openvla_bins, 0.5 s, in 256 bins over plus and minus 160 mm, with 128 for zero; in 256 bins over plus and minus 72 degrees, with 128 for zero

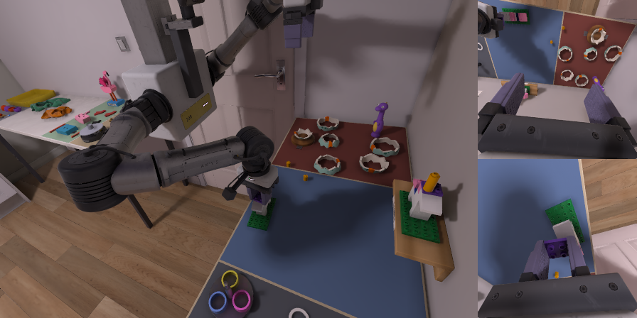R 60 102 633, 15 78 61, -82 -25 52, 30. L 154 -309 569, 14 77 62, 47 -60 64, 94. Base. Camera 601, -15 -77 -62

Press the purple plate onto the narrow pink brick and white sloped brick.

129 123 153 125 113 116 0 128 128 128 128 128 128 255 128 128 128
